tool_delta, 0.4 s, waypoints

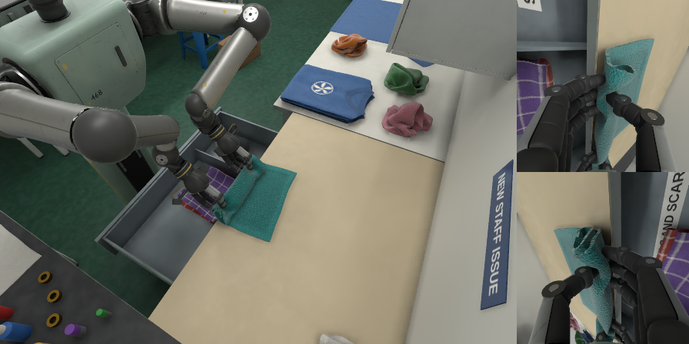R -158 779 440, 60 74 -31, -63 67 38, 7, tips 0 -12 143, 23 7 144, 0 13 146, -23 7 144. L -75 781 590, 57 75 -33, 66 -66 -35, 7, tips 0 12 143, 23 -6 144, 0 -13 146, -23 -7 145. Base. Camera 1592, -4 81 59, 100 4 0

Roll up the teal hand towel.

R501490497482501500493t500520489i500494497m500487496r500493497 L501509497518500500494t500482491i500506498m500512496r500508497 B499500500
